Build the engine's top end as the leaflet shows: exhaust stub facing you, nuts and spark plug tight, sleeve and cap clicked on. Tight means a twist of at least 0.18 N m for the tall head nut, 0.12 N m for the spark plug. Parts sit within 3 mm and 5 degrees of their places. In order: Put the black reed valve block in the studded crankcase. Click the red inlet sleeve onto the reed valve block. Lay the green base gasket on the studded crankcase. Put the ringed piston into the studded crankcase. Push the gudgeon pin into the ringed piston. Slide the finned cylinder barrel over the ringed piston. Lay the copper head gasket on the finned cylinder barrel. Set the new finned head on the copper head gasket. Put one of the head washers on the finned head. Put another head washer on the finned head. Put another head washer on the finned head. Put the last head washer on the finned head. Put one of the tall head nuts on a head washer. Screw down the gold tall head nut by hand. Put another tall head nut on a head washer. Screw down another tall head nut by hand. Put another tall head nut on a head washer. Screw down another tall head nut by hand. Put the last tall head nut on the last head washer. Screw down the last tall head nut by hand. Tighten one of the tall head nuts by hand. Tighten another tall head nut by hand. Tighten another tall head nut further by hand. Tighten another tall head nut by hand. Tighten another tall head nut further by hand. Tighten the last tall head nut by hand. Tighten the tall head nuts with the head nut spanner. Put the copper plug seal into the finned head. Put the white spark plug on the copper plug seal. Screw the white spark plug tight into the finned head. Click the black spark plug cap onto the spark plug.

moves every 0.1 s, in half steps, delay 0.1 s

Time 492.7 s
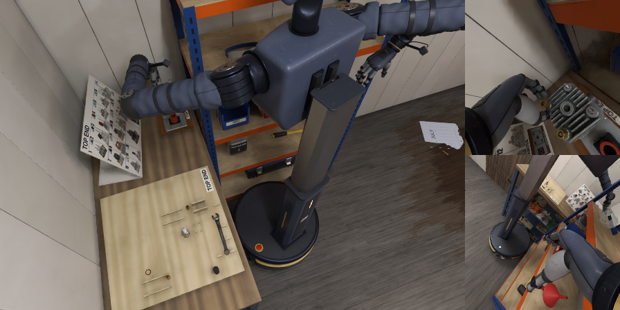C556 R646723494500600500412500452096t515488623i521606624m504606625r487607622l472604602e668623451 L405737512500600499520499402030t515476624i524431626m506430625r490460564l479460558e421668413

L500500500500424500500l500500501
L498500500500410500500
L498500502500400502500
L500498502500394502500e528526569
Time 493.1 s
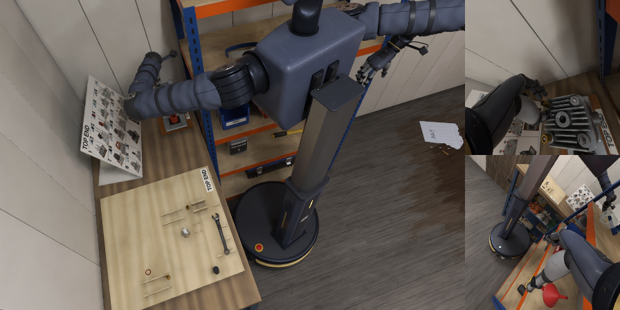C556 R646723493500600500412500452096t515488623i521606624m504606625r487607622l472604602e668623451 L405737512501600499570499429029t515475624i524431626m506431625r490460566l479461559e423672415

L500500502500390500500
L498500502498388500500
L502502500498388500500e554510602
L502500500498388500500
